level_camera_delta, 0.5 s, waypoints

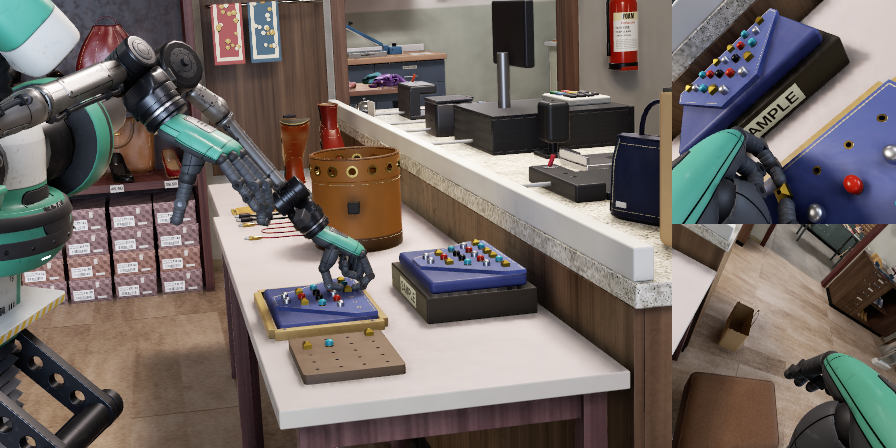R -163 263 1408, 0 100 0, 99 0 -16, 96, tips 15 -12 123, 21 106 124, 4 106 125, -13 107 122, -28 104 102. L -8 561 2106, -1 100 -1, -100 -2 -7, 5, tips 18 -32 106, 19 -60 108, 7 -45 63, -11 -42 56, -22 -42 51. Camera 590, -1 20 98, 100 6 0

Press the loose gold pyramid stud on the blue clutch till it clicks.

R500500500 L506488501500499500506t500504500i499494500m500501507r500502506l500501504
